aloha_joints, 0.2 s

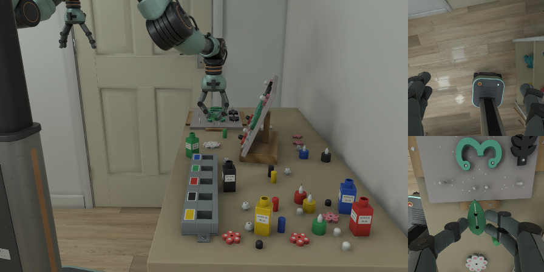R joints 0 31 78 31 -80 71, 404 -452 67, 0 -1 -100, 22 -98 1, 22, tips 0 -20 145, 12 20 146, -12 19 146. L joints 35 -7 80 -6 -115 91, 578 187 287, 0 0 -100, 0 -100 0, 126, tips 0 75 145, 12 -74 147, -12 -74 147. Torso joints 930. Base. Camera -804 -723 420, 91 23 -33, 25 -97 0
[0.613, -0.123, 1.391, -0.112, -2.005, 1.595, 1.00, 0.000, 0.075, 0.145, 0.012, -0.074, 0.147, -0.012, -0.074, 0.147, -0.001, 0.536, 1.364, 0.539, -1.389, 1.246, 0.18, 0.000, -0.020, 0.145, 0.012, 0.020, 0.146, -0.012, 0.019, 0.146, 0.930, 0.000, 0.000, 0.000]

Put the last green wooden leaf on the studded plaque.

[0.612, -0.123, 1.392, -0.112, -2.005, 1.595, 1.00, 0.000, 0.075, 0.145, 0.012, -0.074, 0.147, -0.012, -0.074, 0.147, 0.049, 0.517, 1.317, 0.520, -1.393, 1.602, 0.06, 0.000, -0.013, 0.143, 0.012, 0.016, 0.145, -0.012, 0.014, 0.145, 0.930, 0.000, 0.000, 0.000]
